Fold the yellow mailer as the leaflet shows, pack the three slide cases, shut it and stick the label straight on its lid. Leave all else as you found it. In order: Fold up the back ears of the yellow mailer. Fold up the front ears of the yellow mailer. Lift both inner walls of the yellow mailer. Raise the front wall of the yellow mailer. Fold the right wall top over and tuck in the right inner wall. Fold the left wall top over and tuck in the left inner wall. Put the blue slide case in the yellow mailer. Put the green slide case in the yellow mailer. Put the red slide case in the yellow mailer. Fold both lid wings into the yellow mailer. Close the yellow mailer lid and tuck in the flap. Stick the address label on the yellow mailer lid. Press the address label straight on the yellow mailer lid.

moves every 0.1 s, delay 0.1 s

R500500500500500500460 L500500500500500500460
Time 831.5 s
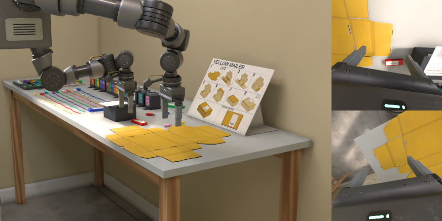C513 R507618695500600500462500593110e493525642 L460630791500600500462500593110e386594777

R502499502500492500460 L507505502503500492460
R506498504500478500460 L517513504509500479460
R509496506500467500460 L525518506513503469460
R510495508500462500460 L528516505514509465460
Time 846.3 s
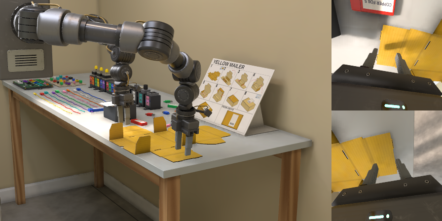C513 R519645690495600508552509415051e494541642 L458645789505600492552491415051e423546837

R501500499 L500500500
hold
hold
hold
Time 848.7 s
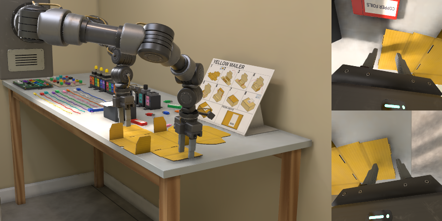C513 R520649690495600508553509416051e494544644 L458649790504600493553491415051e423549837

R494505509 L506504489
R493501511 L507500489
R493494511 L507494491
R494487510 L506486492
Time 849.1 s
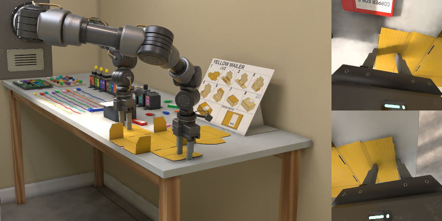C513 R519649692496600506553507415052e494545645 L460649787504600494553493415052e425550833

R492480515501500500500 L508479487499500499500e509485493
R488478519500499500500 L510477481500500500500
R486480523500499500500 L513479477501500500500
R485487524499499500460e502490515 L515484475501500500460
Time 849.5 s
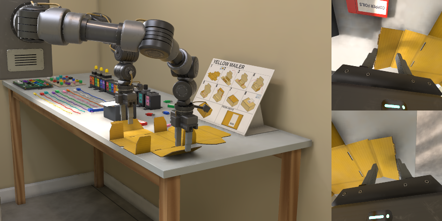C513 R516640697498600504553504415051e495539647 L462640782503600497553496415051e430543829

R491493515498500499460e502491514 L511492484502500502460
R496497508498500498460e502495512 L506496492502500502460
R498500504498500499465e500500507 L501500497501500501460
R498502501 L499503500501500500471
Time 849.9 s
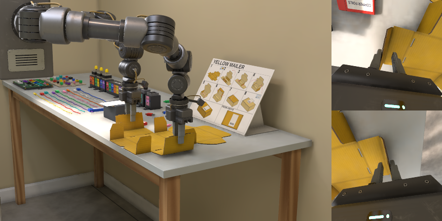C513 R514639701500600500553500415006e495537652 L465639778500600500553500415015e434541822

R499501501500500500500 L499502500
R499499501 L501499499
R499492502 L502492498
R498485504 L503485496
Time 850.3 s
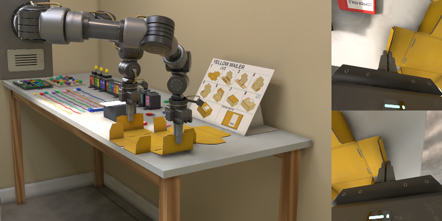C513 R513638701500600500553500415002e495537652 L465638778500600501553501415002e434541822

R495477508 L505478491
R492474513 L507474487
R489474518 L511473481
R486477522 L514476477e510478482
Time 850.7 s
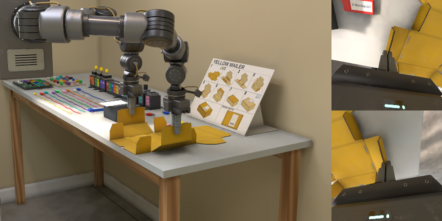C513 R511629705501600499553498415002e496531654 L467629775499600502553502415002e437535819

R484482526 L517481473e512476476
R483487528 L519487471e511484474
R484494526 L518495473
R488498521501500501540 L515500477498500498540
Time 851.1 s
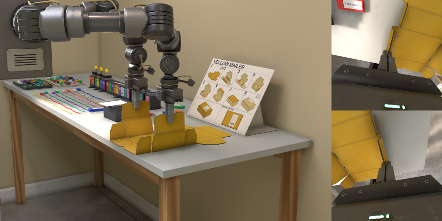C513 R504623715501600499553499415002e496528661 L473622765499600502553502415002e441528808

R493499513501500500540 L509501486498500499540
R498496505501500500540 L504501495499500499540
R503489497501500500529 L499490503499500499526
R505482492 L495481507e495480512
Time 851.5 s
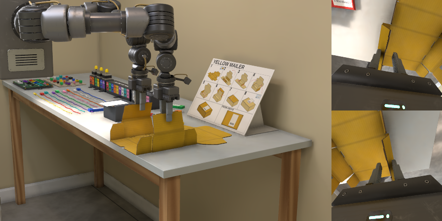C513 R503621718501600500553500415042e495527663 L476621762499600500553500415044e442527806

R505477490e500482489 L493477509e494471510
R501477491500502500506e499479491 L495477509500498500538
R487485497500513501500e499484496 L504485510500486501500
R470497503500524501500e499490502 L513496510500473502500
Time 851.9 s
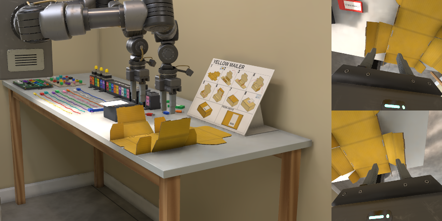C513 R502613715501600501547500412050e495520659 L474613765500600500559500419072e440519809

R460503506500531501500e499496508 L519502511499466503500e502505495
R457504507500533500500 L520502511499464502500e503502492
R454506509501533501500 L519502510500464502500e503504493
R451510511502532502500 L518503509500464502500
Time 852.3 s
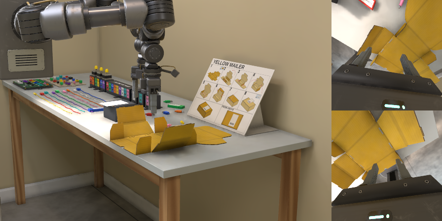C513 R485614718501600501504501400050e495521662 L482613770497600498590502457082e441520807

R450513514503533502500 L518507508500464501500
R449516516503533502500 L518512506501464500500
R448516517504533502500 L517516506502464499500
R448516517504532502500e494519535 L516517505502465498500e504512489
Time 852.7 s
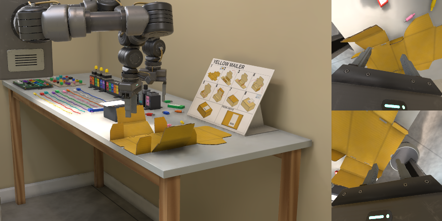C513 R465620724500600506459505409050e494529672 L490618773497600498600503508082e443528803

R448516516504532502500e490510543 L516517504502465498500e504511486
R448517516504533502500e486510549 L517519503502465498500
R451522519504531502500e482520550 L514530503501470499500
R457528521503526502500 L510542503501478499500
